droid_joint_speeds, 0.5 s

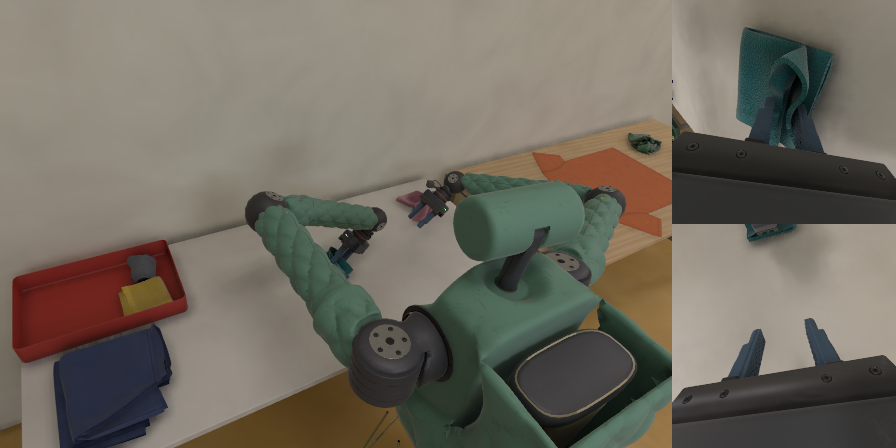R joints 77 72 -95 100 132 -57 -83, 711 -389 917, 0 74 -67, 100 0 0, 50. L joints 89 6 -116 90 83 -103 83, 708 -44 836, 3 64 -76, -3 -76 -64, 24. Torso joints 706. Base. Camera -257 600 1990, 64 -41 -65, -48 -88 9

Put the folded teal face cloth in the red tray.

[0.00, 0.00, 0.00, 0.00, 0.00, 0.00, 0.00, 0.54, -0.03, -0.10, 0.04, -0.10, 0.02, -0.04, 0.00, 0.79, 0.000, 0.000, 0.000, 0.000]
